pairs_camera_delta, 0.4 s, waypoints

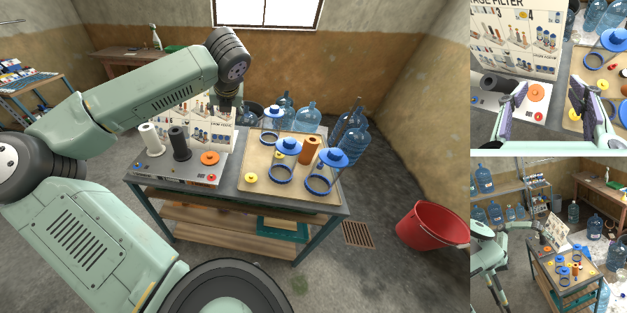R -32 -146 561, -7 18 98, 100 4 7, 74. Camera 556, 0 -71 -70

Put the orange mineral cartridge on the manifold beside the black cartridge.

position x=+157 y=+21 z=+3 rotation rx=-4.5 ry=+9.3 rz=+7.2
